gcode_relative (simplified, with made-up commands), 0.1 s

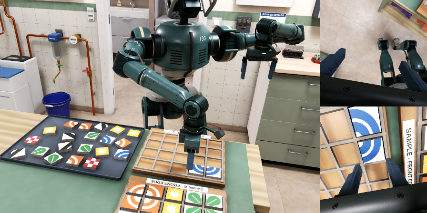R 580 -148 60, 1 -1 -100, 90 -43 1, 50. L 319 242 244, 0 0 -100, -22 -98 0, 110. Base. Camera 1247 -456 640, -85 25 -46, 26 96 3

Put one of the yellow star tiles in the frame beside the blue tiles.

T1 G91 G1 X-13.1 Y-20.4 Z0.6 A-0.1 B-0.2 C1.6 S50.0
